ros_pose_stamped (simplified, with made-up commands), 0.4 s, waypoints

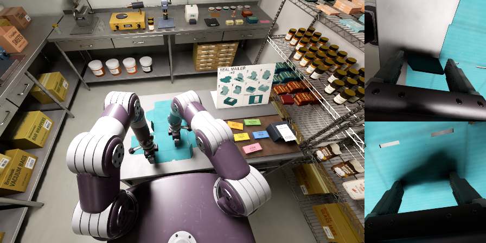R 467 -34 15, 0 0 -100, -100 0 0, 89. L 357 122 52, 0 1 -100, 100 1 0, 80. Base. Head -8 56. Camera 9 -10 895, 55 -8 -83, -14 -99 0
right_pose: {position: {x: 0.4666, y: -0.0337, z: 0.0148}, orientation: {x: -0.708, y: 0.706, z: 0.000, w: 0.000}}
right_gripper: {position: 0.0895}
left_pose: {position: {x: 0.3567, y: 0.1217, z: 0.0524}, orientation: {x: -0.703, y: -0.711, z: -0.004, w: 0.002}}
left_gripper: {position: 0.0798}
base: {forward: 0.0000, left: 0.0000, turn_left: 0.000}
head: {pan: -0.141, tilt: 0.978}

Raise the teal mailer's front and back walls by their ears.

right_pose: {position: {x: 0.4642, y: -0.0349, z: 0.0023}, orientation: {x: -0.705, y: 0.709, z: 0.000, w: -0.001}}
right_gripper: {position: 0.0898}
left_pose: {position: {x: 0.3699, y: 0.1180, z: 0.0568}, orientation: {x: -0.700, y: -0.715, z: 0.000, w: 0.000}}
